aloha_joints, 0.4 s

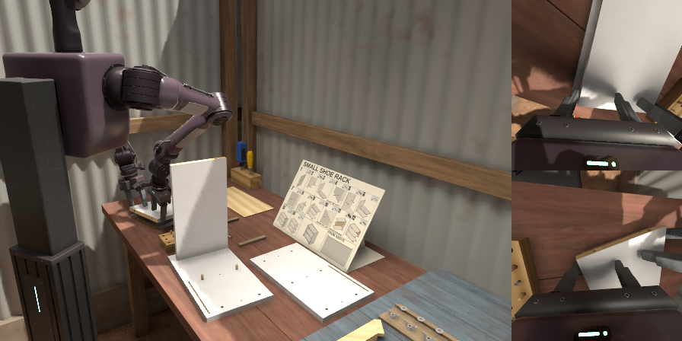R joints 75 16 -124 93 -38 -21 9, 391 3 70, 13 21 -97, 45 86 25, 67. L joints 76 36 -123 91 -38 -2 -42, 428 133 70, -1 -25 -97, -7 -97 25, 67. Torso joints 842. Base. Camera -760 -896 711, 88 36 -31, 38 -92 1
[1.335, 0.628, -2.140, 1.580, -0.668, -0.041, -0.732, 0.61, 1.304, 0.284, -2.157, 1.631, -0.664, -0.361, 0.153, 0.61, 0.842, 0.000, 0.000, 0.000]

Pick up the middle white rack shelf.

[1.485, 0.745, -2.085, 1.807, -0.783, -0.017, -0.641, 0.59, 1.455, 0.345, -2.063, 1.846, -0.788, -0.356, 0.304, 0.59, 0.842, 0.000, 0.000, 0.000]
